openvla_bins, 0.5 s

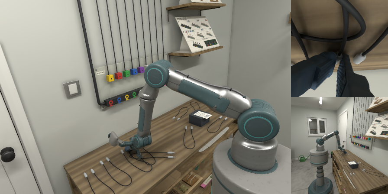R -116 331 1140, -41 43 81, -90 -3 -44, 7. Base. Camera 716, -9 -93 -35

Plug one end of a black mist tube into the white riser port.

127 122 126 128 128 128 1 128 128 128
